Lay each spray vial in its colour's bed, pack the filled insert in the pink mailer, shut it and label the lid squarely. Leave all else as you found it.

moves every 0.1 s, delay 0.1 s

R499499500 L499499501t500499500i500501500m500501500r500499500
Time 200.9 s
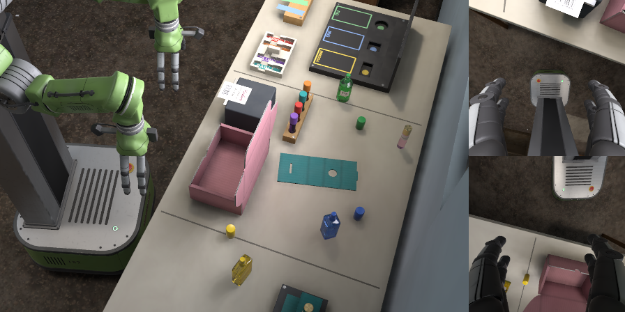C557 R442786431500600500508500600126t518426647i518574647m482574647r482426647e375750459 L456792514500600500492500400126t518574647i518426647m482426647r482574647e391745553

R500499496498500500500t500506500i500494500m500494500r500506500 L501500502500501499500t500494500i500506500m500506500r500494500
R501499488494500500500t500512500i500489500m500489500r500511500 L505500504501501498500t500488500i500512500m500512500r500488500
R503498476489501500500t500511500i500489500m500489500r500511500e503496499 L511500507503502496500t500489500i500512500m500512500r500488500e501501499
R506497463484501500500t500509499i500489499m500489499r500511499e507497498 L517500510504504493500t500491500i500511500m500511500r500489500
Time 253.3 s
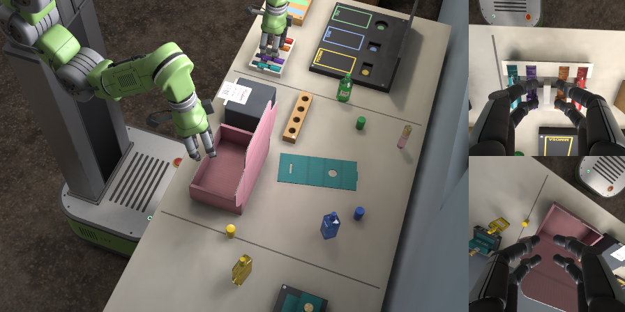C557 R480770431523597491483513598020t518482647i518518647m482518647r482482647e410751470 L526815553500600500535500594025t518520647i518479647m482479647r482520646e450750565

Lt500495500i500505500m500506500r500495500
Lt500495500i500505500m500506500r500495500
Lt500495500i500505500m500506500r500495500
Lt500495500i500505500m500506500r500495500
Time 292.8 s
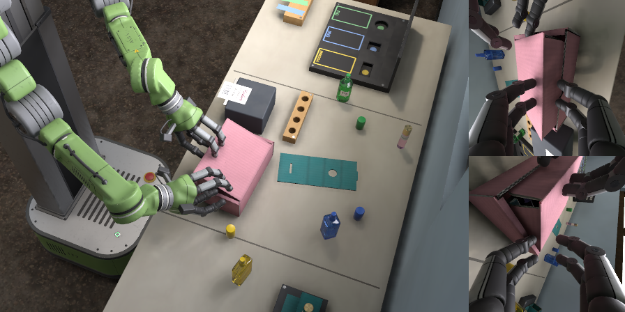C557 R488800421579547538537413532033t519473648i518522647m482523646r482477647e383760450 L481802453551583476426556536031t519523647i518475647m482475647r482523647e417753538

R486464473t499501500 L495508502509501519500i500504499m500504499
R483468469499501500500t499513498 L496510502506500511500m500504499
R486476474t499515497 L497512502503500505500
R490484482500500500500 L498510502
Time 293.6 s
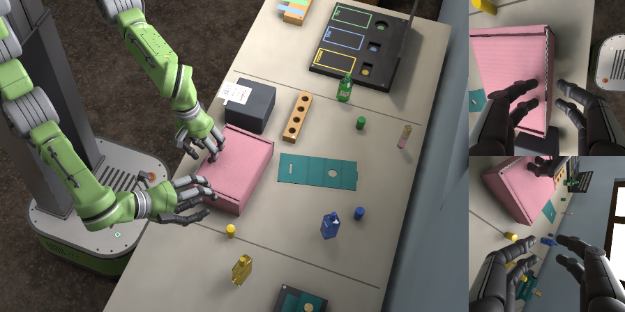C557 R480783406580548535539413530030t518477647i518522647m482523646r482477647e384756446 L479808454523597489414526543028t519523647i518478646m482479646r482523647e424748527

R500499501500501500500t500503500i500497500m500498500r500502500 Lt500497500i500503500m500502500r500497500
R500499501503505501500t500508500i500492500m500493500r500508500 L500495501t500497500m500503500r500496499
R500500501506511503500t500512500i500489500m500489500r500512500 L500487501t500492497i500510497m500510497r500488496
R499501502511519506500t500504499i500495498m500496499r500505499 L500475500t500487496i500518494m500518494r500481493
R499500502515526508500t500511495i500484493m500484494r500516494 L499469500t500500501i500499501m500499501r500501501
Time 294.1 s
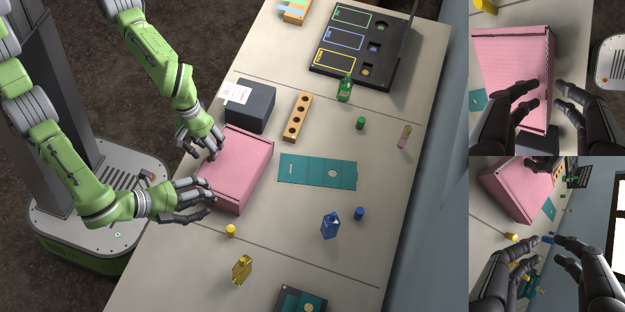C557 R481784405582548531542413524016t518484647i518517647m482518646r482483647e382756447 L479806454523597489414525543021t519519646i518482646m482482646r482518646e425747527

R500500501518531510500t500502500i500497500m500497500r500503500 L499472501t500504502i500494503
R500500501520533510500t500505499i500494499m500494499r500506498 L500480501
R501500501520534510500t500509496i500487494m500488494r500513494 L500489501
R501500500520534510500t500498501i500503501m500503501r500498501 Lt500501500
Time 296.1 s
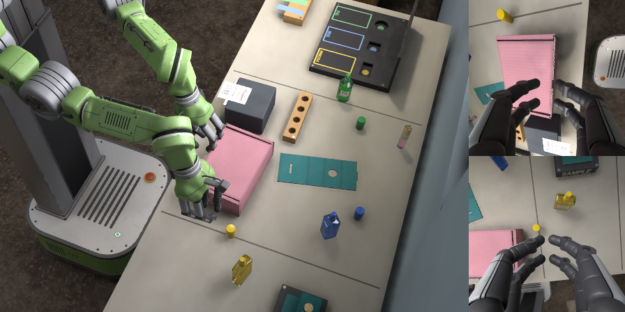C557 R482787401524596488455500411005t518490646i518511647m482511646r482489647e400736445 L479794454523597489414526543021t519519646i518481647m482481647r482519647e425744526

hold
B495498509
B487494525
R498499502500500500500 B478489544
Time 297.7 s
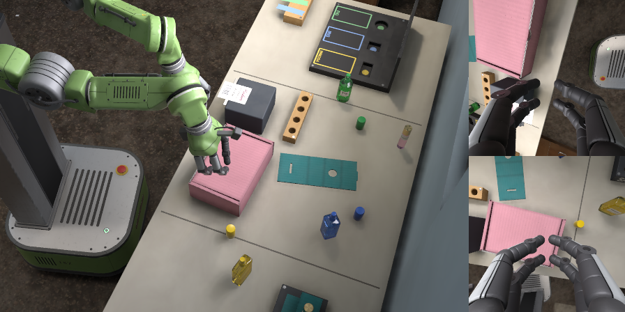C557 R488787432526597495481500402005t518490646i518511647m482511646r482489647e396736452 L470795481525597496405525518021t519519646i518481647m482481647r482519647e398744537

hold
hold
hold
hold
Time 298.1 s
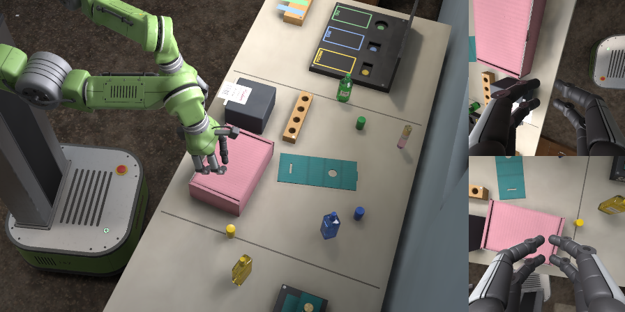C557 R486787432526596495481500402005t518490646i518511647m482511646r482489647e396736452 L469794481525597496405526518021t519519646i518481647m482481647r482519647e398744537

R497499492500502500500 L501500511498501494500
R494498481500505500500 L503501523496503487500
R491498468500509500500 L507504539494505478500
R490498457499512500500 L511504551492506471500
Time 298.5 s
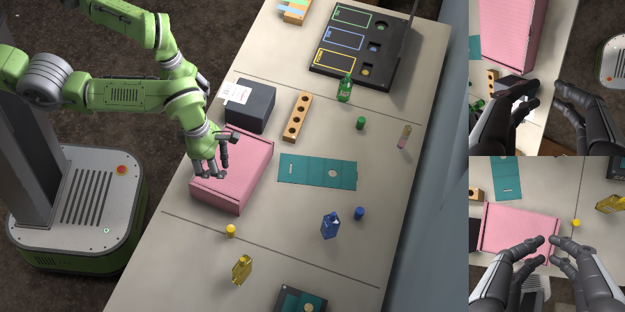C557 R486787428525597495478500402005t518490646i518511647m482511646r482489647e396736451 L471795485533594492408534519021t519519646i518481647m482481647r482519647e393747542

R491499451499513500500 L512505557491507467500
R493499452500513500500 L512504556492507467500
R495500463500510500500 L509502544494506473500
R497500475499507500500 L507501530496504481500
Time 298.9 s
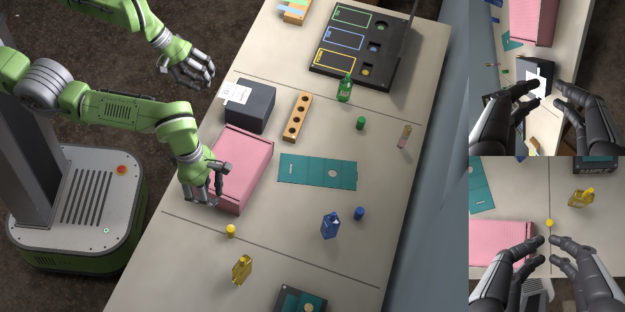C557 R482787409524597490461500408005t518490646i518511647m482511646r482489647e397735445 L477796506567571477432570520022t519519646i518481647m482481647r482519647e370755561

R499500487499504500500 L504501515498501490500
L501501506499500496500
hold
hold
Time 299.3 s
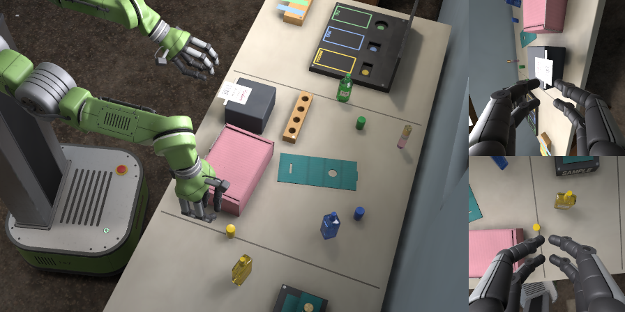C557 R482787401523597489455500411005t518490646i518511647m482511646r482489647e399734442 L479796514577558472446582520022t519519646i518481647m482481647r482519647e361756564

hold
hold
R499499501
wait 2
R499499501 L503505499
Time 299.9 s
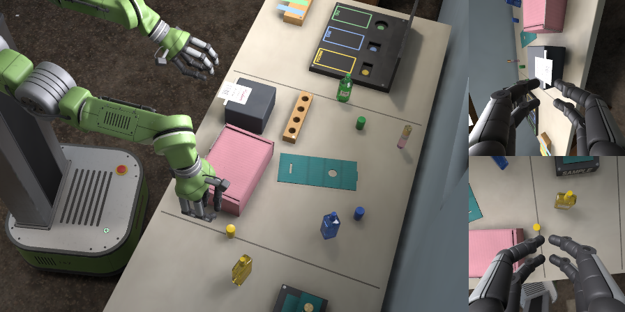C557 R482787402523597488455500411005t518490646i518511647m482511646r482489647e398734443 L479796514577557472446582519022t519519646i518481647m482481647r482519647e361756564

L507511497
L512518495
L515521494500501500500
L515518495
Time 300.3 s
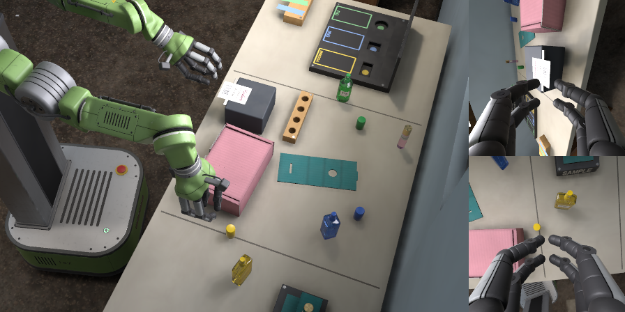C557 R482787402523597488455500411005t518490646i518511647m482511646r482489647e398734443 L482800513577557472446582519022t519519646i518481647m482481647r482519647e364757562

L513511496
L511505496
R498499501 L509500497
L504499498
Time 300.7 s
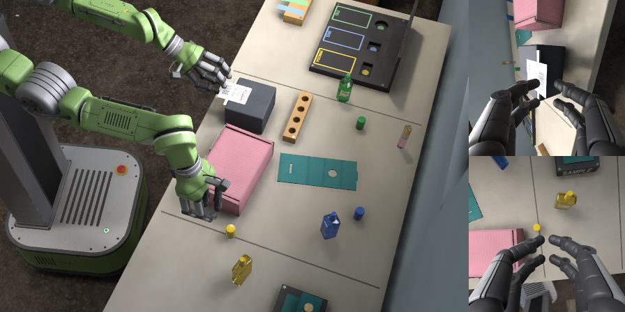C557 R482787402523597488455500411005t518490646i518511647m482511646r482489647e398734443 L489806510577557472446582520022t519519646i518481647m482481647r482519647e370759559

L501499500
hold
hold
Lt500498500i500503500m500503500r500497500
L499499500t500495500i500505500m500505500r500494500
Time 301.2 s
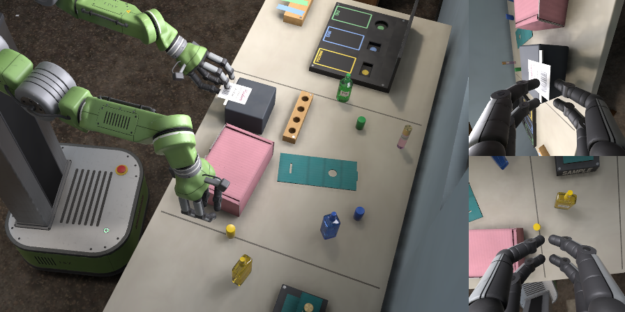C557 R482787402523597488455500411005t518490646i518511647m482511646r482489647e398734443 L490806510577557472446582520022t519519646i518481647m482481647r482519647e372759559

Li500506500m500505500
Lt500495500i500506500m500505500r500494500
Lt500495500i500506500m500505500r500494500
Lt500495500i500506500m500505500r500494500
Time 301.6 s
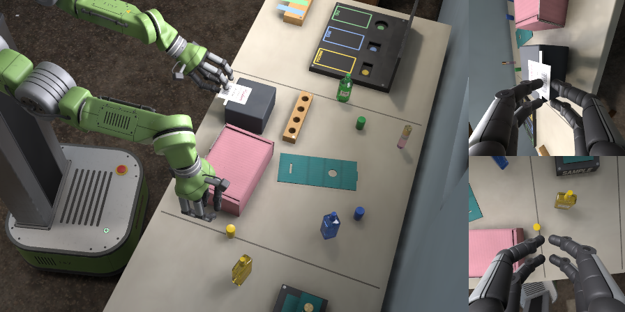C557 R482787402523597488455500411005t518490646i518511647m482511646r482489647e398734443 L490806510577557472446582520010t519513646i518487647m482487647r482513647e372759559

Lt500495500i500506500m500505500r500494500
Lt500495500i500506500m500505500r500494500
Lt500499500i500501500m500506500
Lt500497499i500507497m500504498r500495498
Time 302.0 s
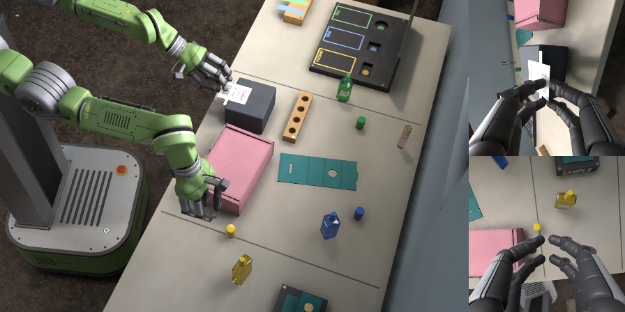C557 R482787402523597488455500411005t518490646i518511647m482511646r482489647e398734443 L490806510577557471446582520001t519509647i518491648m482492647r482506647e372759559

Lt500492496i500514493m500511494r500488494
Lt500487493i500521489m500517490r500481489
L500499501t500487493i500521489m500518490r500481489
L500493501500500498500t500487494i500522489m500518491
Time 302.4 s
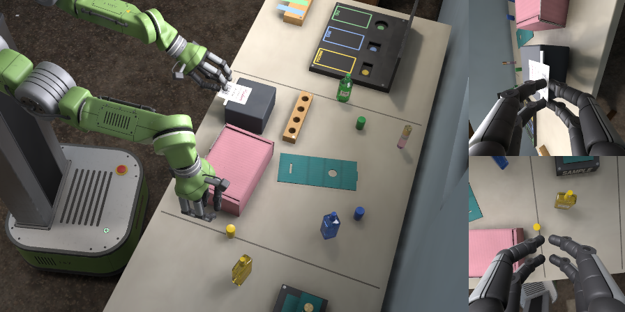C557 R482787402523597488455500411005t518490646i518511647m482511646r482489647e398734443 L490806510577557471446582520000t519507646i518493647m482495645r482503646e372759559

L500485500499500496500
L498474500497500493500t500489495
L497465497496500490500
L498470481497501492500m500517491
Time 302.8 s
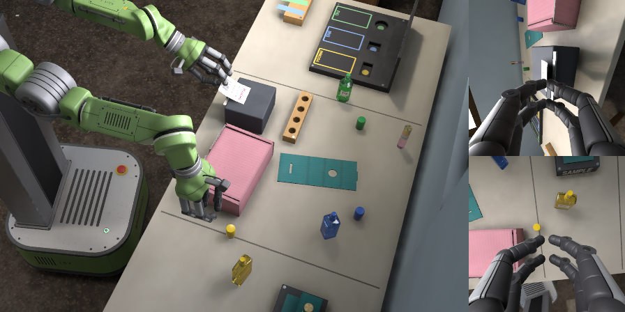C557 R482787402523597488455500411005t518490646i518511647m482511646r482489647e398734443 L490798509581551470452586517000t519505645i518494647m482495645r482503645e370759560

L500482464499502496500
L503493453500503500500
L504499450500503502500
L503501450501503502500
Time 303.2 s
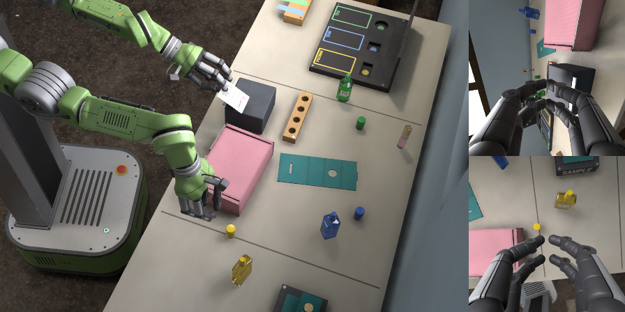C557 R482787402523597488455500411005t518490646i518511647m482511646r482489647e398734443 L491791494582546467457589517000t519505645i518494647m482495645r482503645e374759559

L502501450501503502500
L501500450501503503500
L501500451501503503500
L502501452501504503500
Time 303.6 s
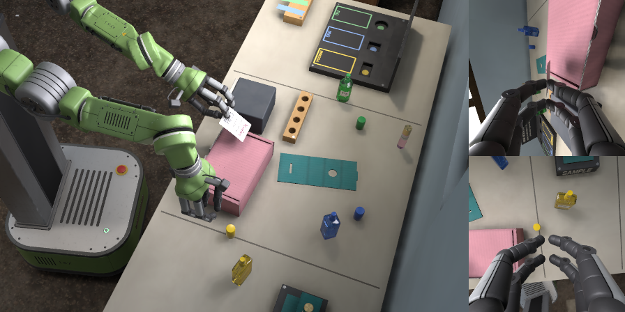C557 R482787402523597488455500411005t518490646i518511647m482511646r482489647e398734443 L492792473579550465455587520000t519505645i518494647m482495645r482503645e385759549

L502501455
L501500464500503502500
L500500476500502502500
L500499489
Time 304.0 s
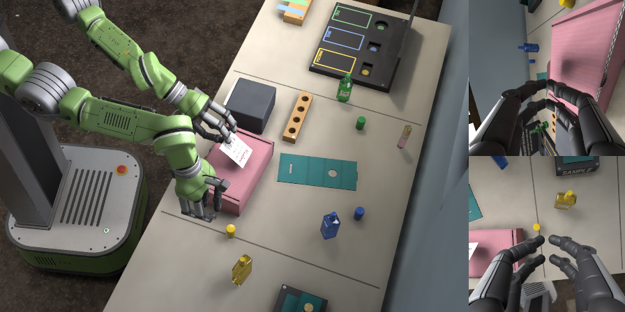C557 R482787402523597488455500411005t518490646i518511647m482511646r482489647e398734443 L493793455577552463453585523000t519505645i518494647m482495645r482503645e394757538

hold
hold
hold
hold
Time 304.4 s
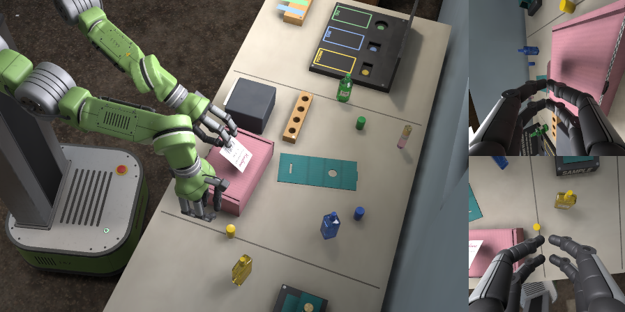C557 R482787402523597488455500411005t518490646i518511647m482511646r482489647e398734443 L493793454576553462453585523000t519505645i518494647m482495645r482503645e395756536

hold
R505501508 L499506501
R512503517501500501500 L498512502
R522505529501500502500 L497515503
R530507538501500502500 L497515502
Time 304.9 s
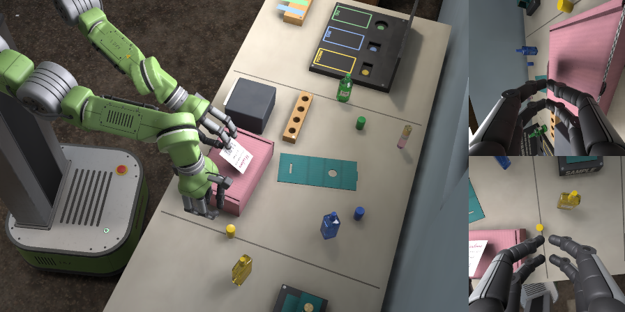C557 R484788405522597489455500411005t518490646i518511647m482511646r482489647e400734443 L493795454576553462453585523000t519505645i518494647m482495645r482503645e395756536

R535508544501499503500 L497514502
R536509547502499503500 L497510502500501500500
R536509548502500503500 L498506502
R532511545502500503500
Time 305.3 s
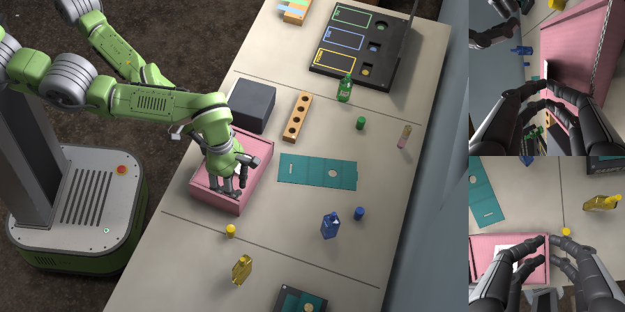C557 R498792422518598491456500410005t518490646i518511647m482511646r482489647e412730447 L492801454576553462453585523000t519505645i518494647m482495645r482503645e395757536

R522513539502500504500
R510517531503500504500 Lt500491496i500521488
R501517522503500504500
R497516515503500504500
